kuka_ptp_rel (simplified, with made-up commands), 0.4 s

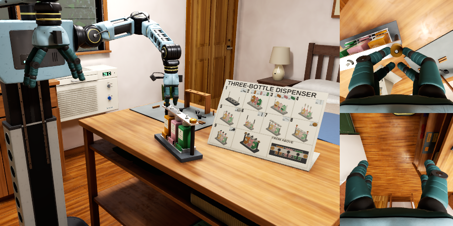R joints 115 21 -101 64 -69 98 133, 555 -125 382, 0 0 -100, 0 100 0, 112, tips 19 -66 131, 19 66 131, -19 66 131, -19 -66 131. L joints 9 104 -28 112 -83 68 160, 370 457 169, 0 0 -100, -81 58 0, 20, tips 18 18 131, 19 -18 131, -19 -10 129, -19 10 129. Torso joints 795. Base. Camera 1352 -445 548, -70 64 -31, 67 74 1

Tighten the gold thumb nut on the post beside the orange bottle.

R: PTP_REL {A1 -0.02, A2 -0.03, A3 -0.01, A4 -0.06, A5 0.00, A6 0.00, A7 -0.04}
L: PTP_REL {A1 -0.12, A2 -1.70, A3 1.38, A4 0.00, A5 -1.33, A6 1.44, A7 -16.94}
L: GRIP(4.5)
L: SET_thumb({thumb_x 0.0, thumb_y -4.4, thumb_z -2.2})
L: SET_index({index_x 0.0, index_y 6.6, index_z -3.7})
L: SET_middle({middle_x 0.0, middle_y 5.4, middle_z -2.7})
L: SET_ring({ring_x 0.0, ring_y -5.3, ring_z -2.7})
